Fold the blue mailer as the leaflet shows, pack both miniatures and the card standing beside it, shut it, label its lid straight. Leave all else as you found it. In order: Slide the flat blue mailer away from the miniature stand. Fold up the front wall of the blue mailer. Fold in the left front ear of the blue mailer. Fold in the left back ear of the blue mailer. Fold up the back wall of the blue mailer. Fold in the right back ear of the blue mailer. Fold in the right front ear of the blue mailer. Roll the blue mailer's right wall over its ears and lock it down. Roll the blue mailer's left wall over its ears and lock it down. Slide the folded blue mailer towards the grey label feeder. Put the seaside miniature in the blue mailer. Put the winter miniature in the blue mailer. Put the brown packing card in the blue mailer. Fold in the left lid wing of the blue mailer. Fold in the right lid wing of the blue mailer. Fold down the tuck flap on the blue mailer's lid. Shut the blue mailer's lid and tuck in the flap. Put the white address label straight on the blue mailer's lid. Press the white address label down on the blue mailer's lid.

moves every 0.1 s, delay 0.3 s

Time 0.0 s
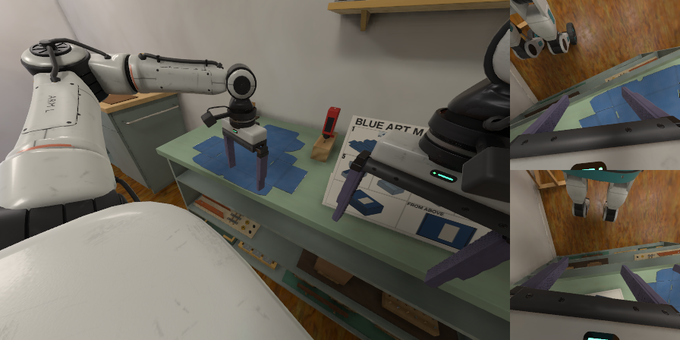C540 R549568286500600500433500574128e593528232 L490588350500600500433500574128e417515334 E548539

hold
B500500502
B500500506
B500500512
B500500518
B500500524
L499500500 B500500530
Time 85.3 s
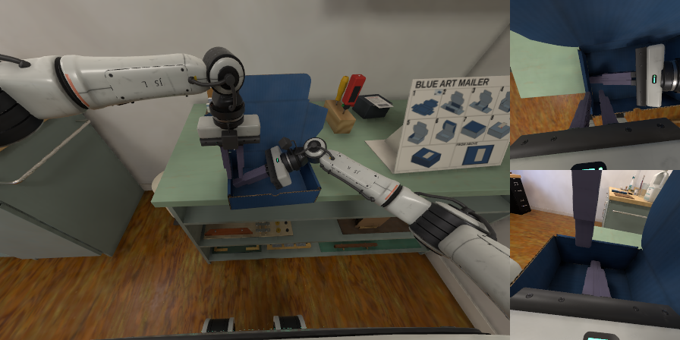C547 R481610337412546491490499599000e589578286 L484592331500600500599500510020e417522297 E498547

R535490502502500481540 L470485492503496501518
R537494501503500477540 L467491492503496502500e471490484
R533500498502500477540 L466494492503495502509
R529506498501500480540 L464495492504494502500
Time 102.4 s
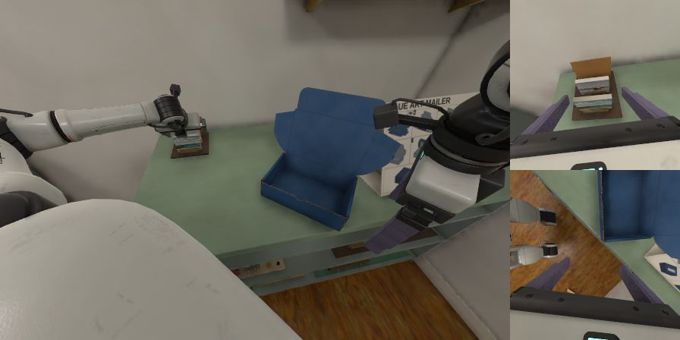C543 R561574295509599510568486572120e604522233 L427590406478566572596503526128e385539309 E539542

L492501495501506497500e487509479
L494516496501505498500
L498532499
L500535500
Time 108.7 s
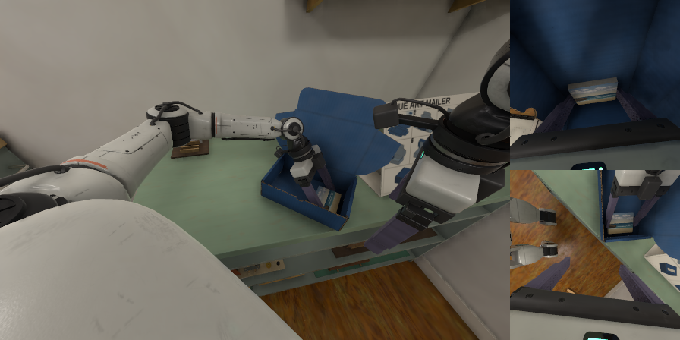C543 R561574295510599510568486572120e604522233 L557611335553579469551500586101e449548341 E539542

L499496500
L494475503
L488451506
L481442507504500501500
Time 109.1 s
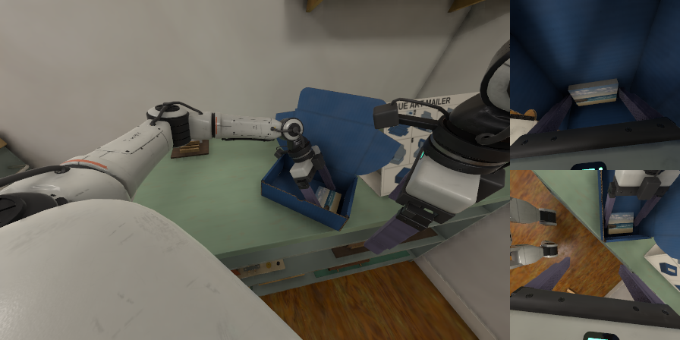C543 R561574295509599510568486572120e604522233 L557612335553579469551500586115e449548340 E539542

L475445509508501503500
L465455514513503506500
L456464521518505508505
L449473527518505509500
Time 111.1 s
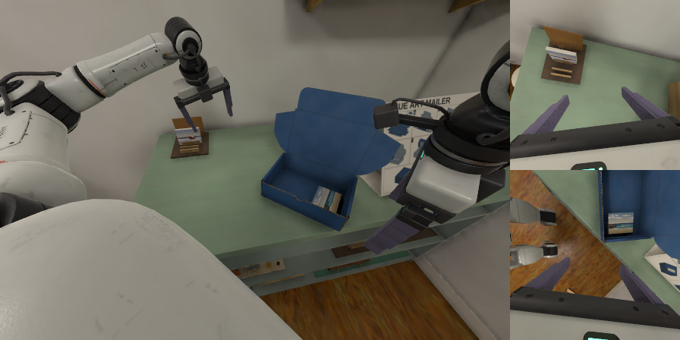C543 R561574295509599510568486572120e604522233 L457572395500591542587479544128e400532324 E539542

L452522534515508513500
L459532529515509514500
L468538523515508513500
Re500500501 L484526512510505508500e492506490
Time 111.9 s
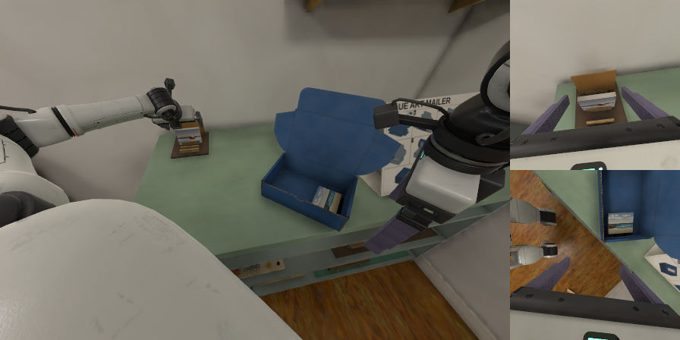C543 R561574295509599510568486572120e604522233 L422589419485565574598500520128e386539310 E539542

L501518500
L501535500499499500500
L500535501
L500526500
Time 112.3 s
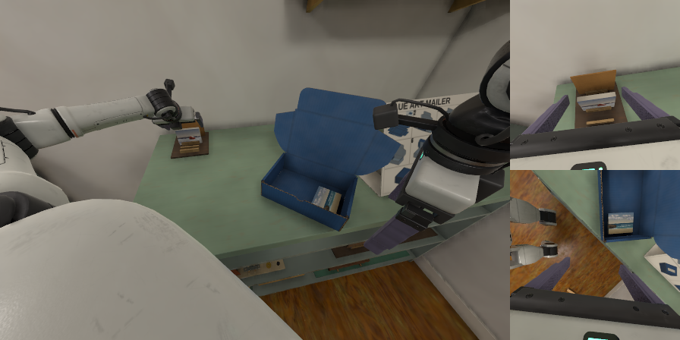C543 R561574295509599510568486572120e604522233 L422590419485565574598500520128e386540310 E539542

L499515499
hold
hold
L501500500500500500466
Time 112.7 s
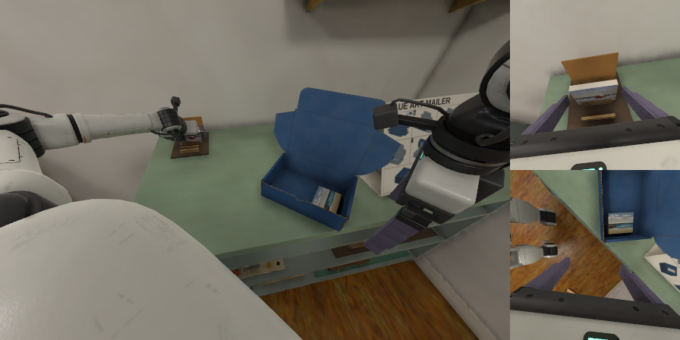C543 R561574295509599510568486572120e604522233 L422604419484566574598500521128e388539312 E539542

hold
L500500500
hold
hold
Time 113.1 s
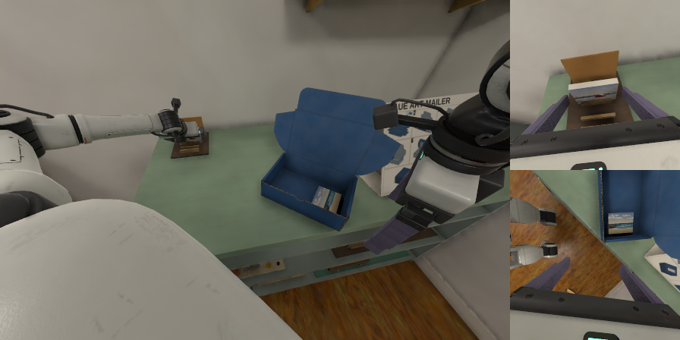C543 R561574295509599510568486572120e604522233 L422605419484566574598500521128e388539313 E539542

hold
L500499500
L500492500
L500485500
L500482500
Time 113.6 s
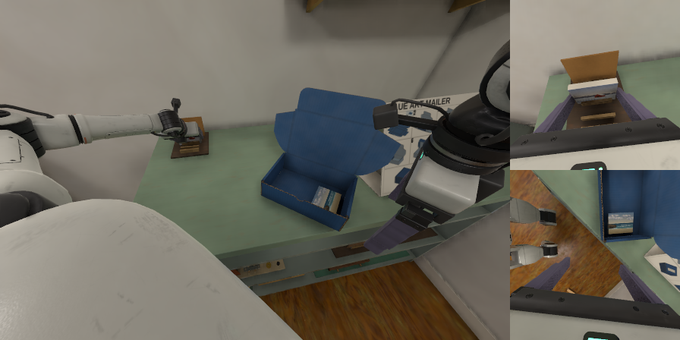C543 R561574295509599510568486572120e604522233 L422605419484566574598500521101e388539313 E539542

L500483500
L500489500
hold
hold
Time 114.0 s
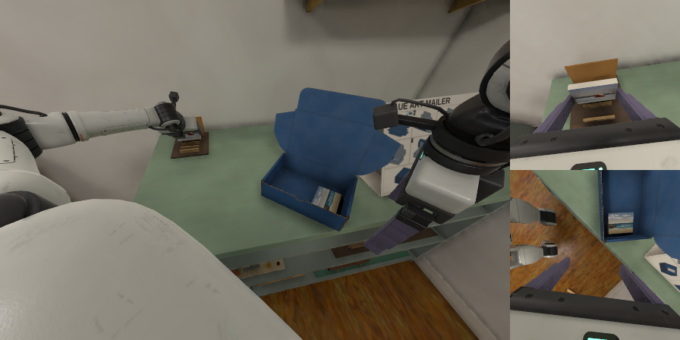C543 R561574295509599510568486572120e604522233 L422598419484566574598500521101e387539311 E539542

hold
L515481491493495493500
L533464481486491485500
L547465473484491483500
L552476469484491484500
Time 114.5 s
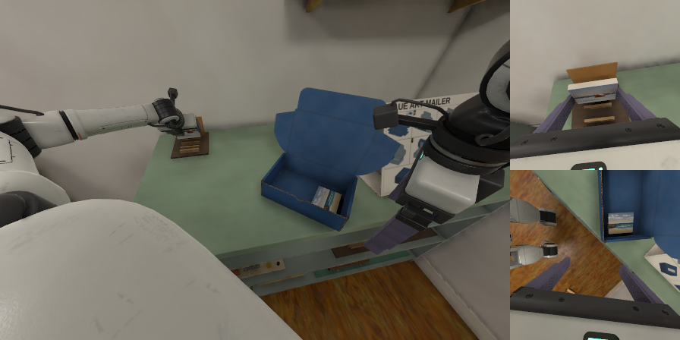C543 R561574295509599510568486572120e604522233 L422597419484566574598500521101e387539311 E539542

L556484467485492485500
L558489465485493485500
L559492464486493485500
L559494464486493486500e521487515
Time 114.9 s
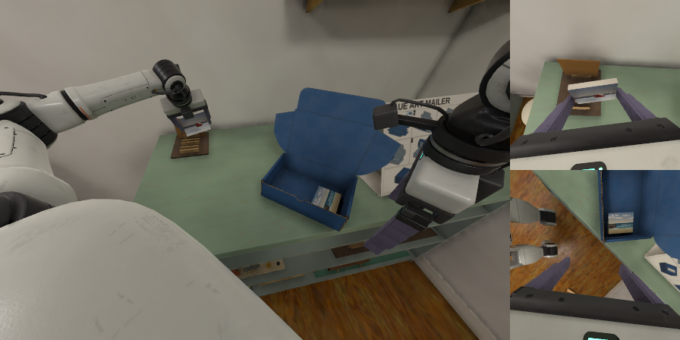C543 R561574295510599510568486572120e604522233 L440583409493583556592483536101e393536318 E539542

L559496464486493487500
L558496464487493487500
L558499463487493487500
L558498463487493487500
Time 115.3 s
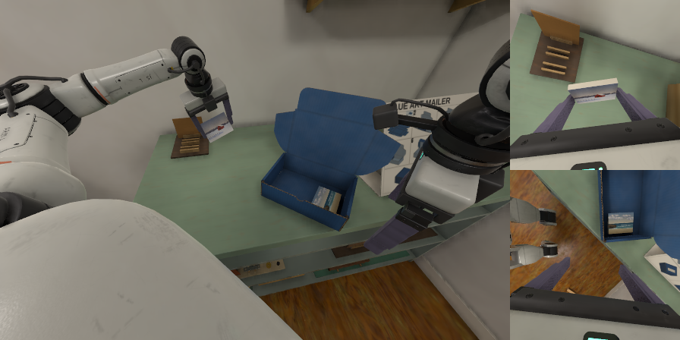C543 R561574295510599510568486572120e604522233 L466579393508593537582473550101e401532325 E539542

L557500461486494487500
L556501461485494487500
L556503461484494487500e520498509
L556505460483494487500e519499508
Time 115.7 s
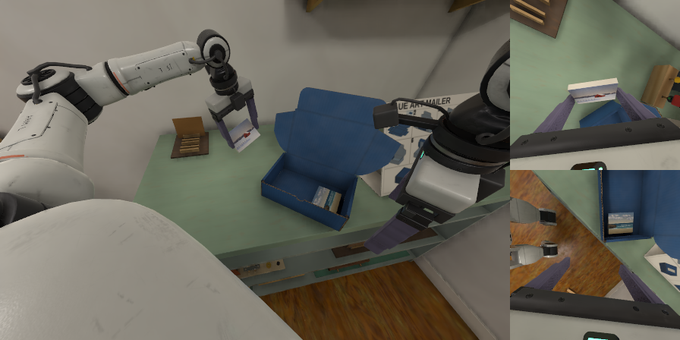C543 R561574295510599510568486572120e604522233 L492578377523595520570470565101e411529331 E539542

L555509461481494487500
L552516463478495488500
L544525472475497490500
L534531482475499492500
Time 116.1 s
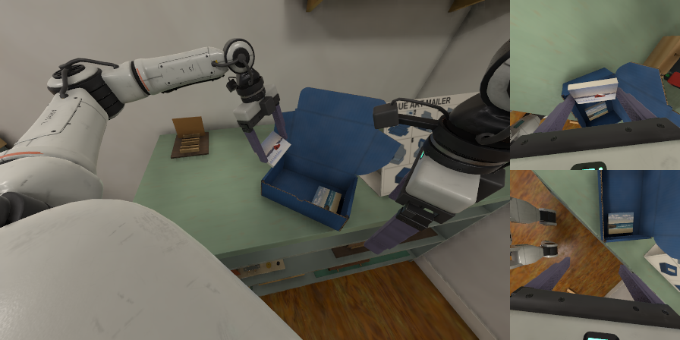C543 R561574295510599510568486572120e604522233 L517579359540592500558475578101e420529335 E539542

L519521492485499495500
L506507499
hold
L499500500500500500500
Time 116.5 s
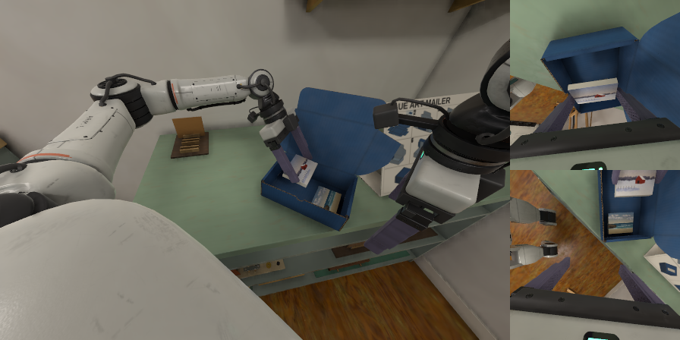C543 R561574295510599510568486572120e604522233 L536589347553580471552498586101e431536339 E539542

hold
L500503501
L500516501
L500531500500501500500
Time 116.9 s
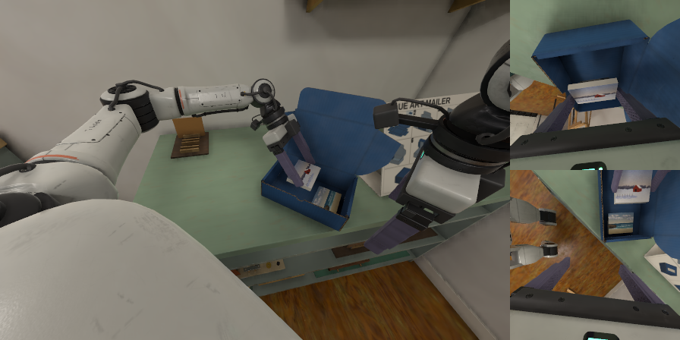C543 R561574295509599510568486572120e604522233 L538591346554578468551500586101e432538339 E539542

L500538500
L500536500
L500528500
L500519500500500500514
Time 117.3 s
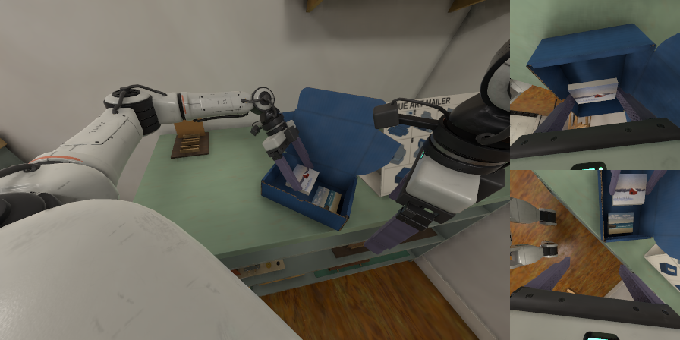C543 R561574295509599510568486572120e604522233 L538598346554578468551500586101e432541339 E539542

L500509500500500500512
hold
L500502500
L499496501
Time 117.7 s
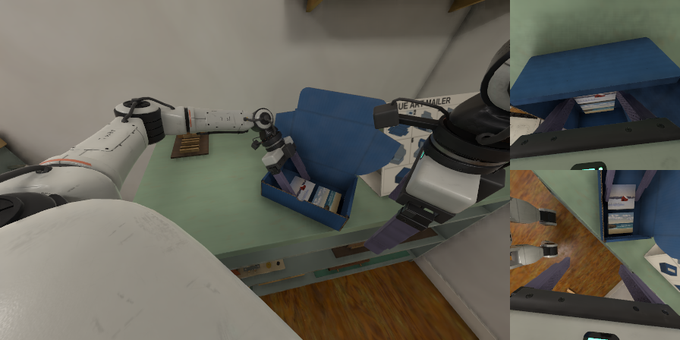C543 R561574295509599510568486572120e604522233 L538611346554577467552500586101e434546339 E539542

L494475503
L488452506
L482444507502498501500
L478446509504495503500e479475494
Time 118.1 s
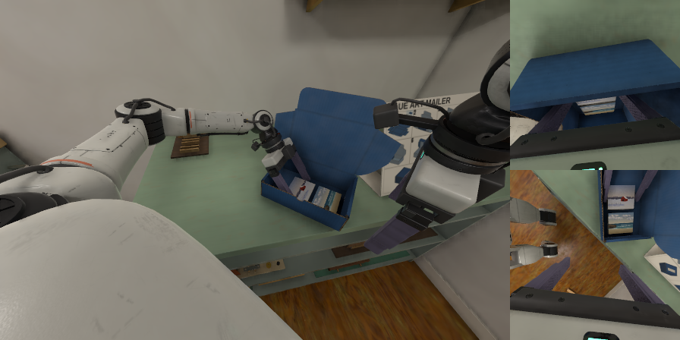C543 R561574295509599510568486572120e604522233 L538611346554578467552500586113e433546339 E539542

L469455516506492505500e475477492
L460464524507489506484e471483489
L455473530507488506500e472489488
L453480534507489507468e477493489
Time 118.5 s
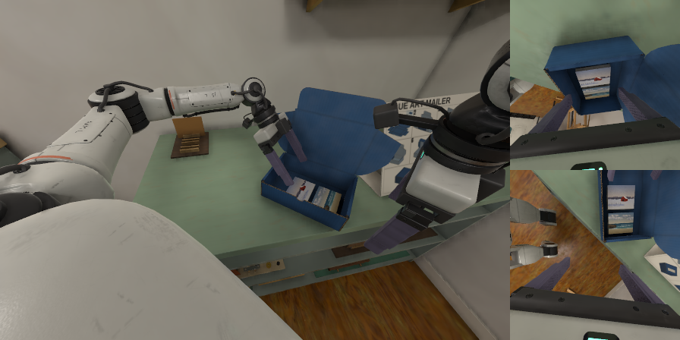C543 R561574295509599510568486572120e604522233 L531588350554579472548498588113e425536338 E539542

L453485538507490507500e481496490
L453488540507490507482e486496492
L453491541506490508500
L453492542506491507485
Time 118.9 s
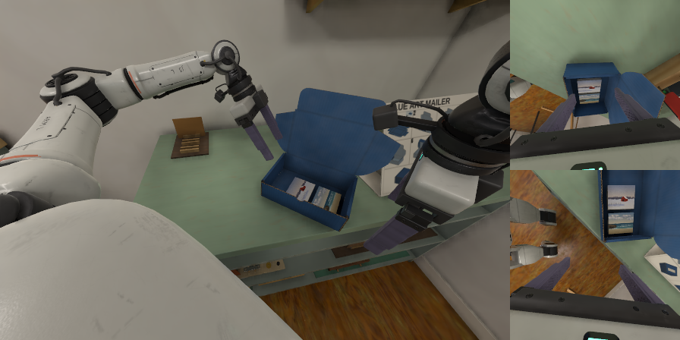C543 R561574295509599510568486572120e604523233 L511576362549586491532492594084e413531332 E539542

L453493542506491507500
L452494542505491508482
L453495542505491508500
L453497542506491508500
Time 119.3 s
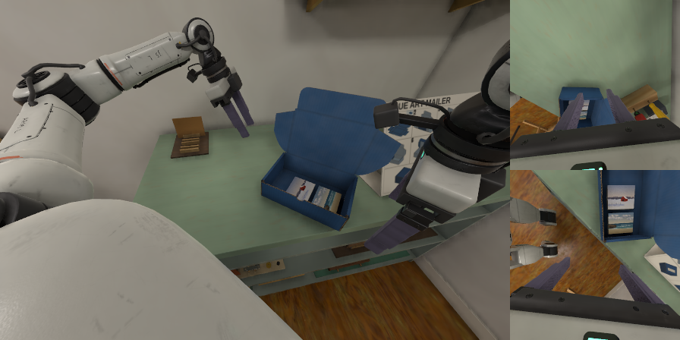C543 R561574295509599510568486572120e604522233 L490570380541591506519485597050e407530329 E539542

L453498543506491508500
L453499543506490508500e505494501
L453502543506490508500e507493502
L453504543507490508500
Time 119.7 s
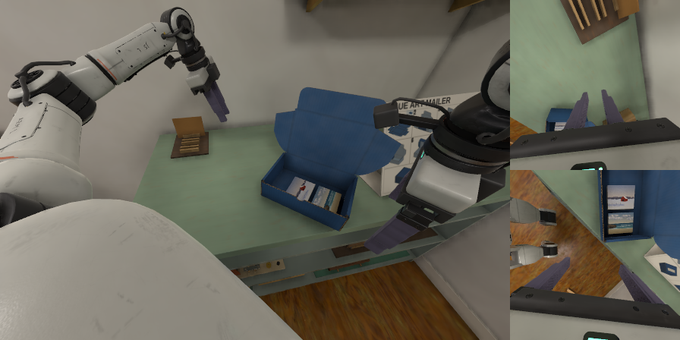C543 R561574295509599510568486572120e604522233 L468568398529594518507479598032e407529329 E539542

L453509543507489509500
L455515542506489510500
L460526537506488510500
L468535531507488510500
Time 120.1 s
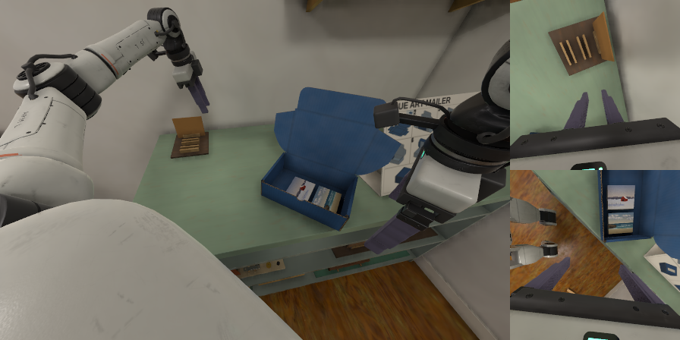C543 R561573295509599510568486572120e604522233 L447569417515595529495471596032e411527331 E539542

L481525518505492507500
hold
L501500501
hold
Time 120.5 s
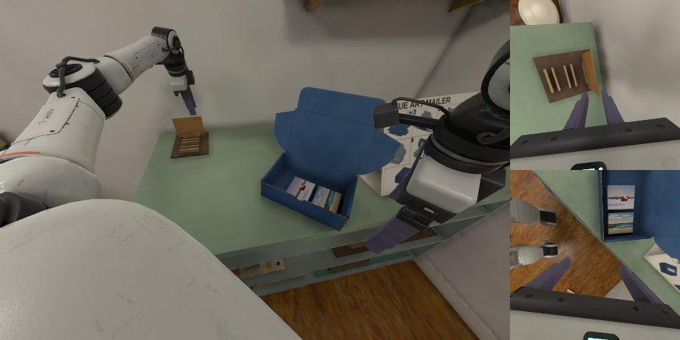C543 R561573295510599510568486572120e604522233 L429579433495593537483463591032e418529334 E539542

L500503502
L500512504
L501520505501500500500
L501521506
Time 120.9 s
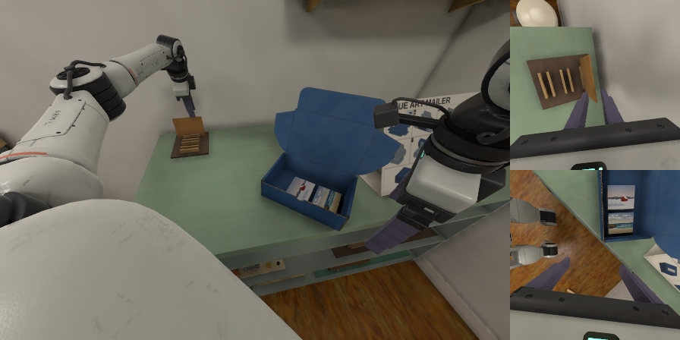C543 R561573295509599510568486572120e604522233 L427581434492592539482460590032e419529335 E539542

L500516505501500500496
L501508499498500500500
L502502492496500499500
L502500493497500499496
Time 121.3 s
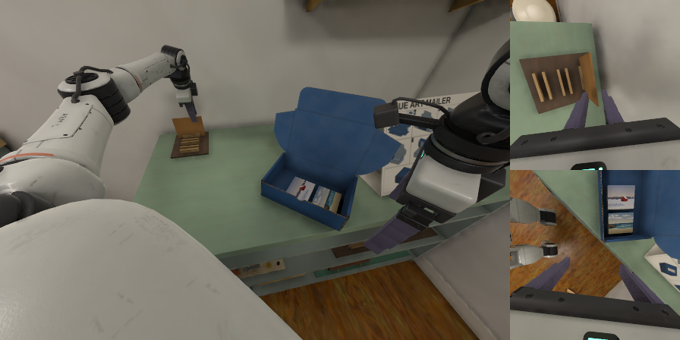C543 R561573295509599510568486572120e604522233 L427588436492592539482460590032e420532336 E539542

L500500497499500500496
L500500500500500500496
L500500500500500500496
L500500500500500500496
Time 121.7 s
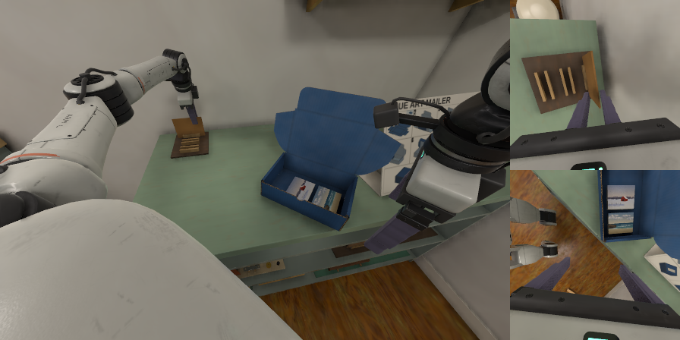C543 R561573295509599510568486572120e604522233 L428591435493593536481463591026e421533336 E539542

L500500500500500500496
L500500500500500500496
L500500500500500500496
L500500500500500500496
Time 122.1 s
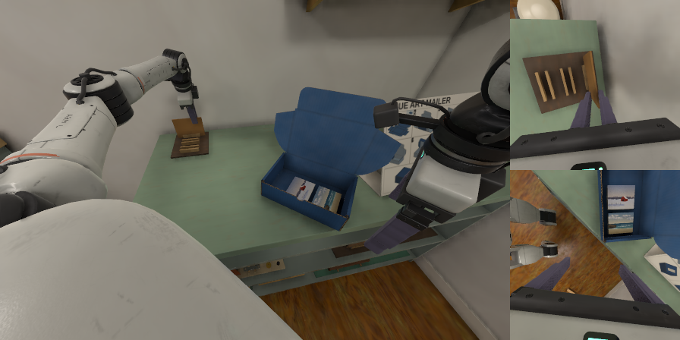C543 R561573295509599510568486572120e604522233 L428591434493593536481463591018e421533336 E539542

hold
L500501500499500500497
hold
L500501499500500500497
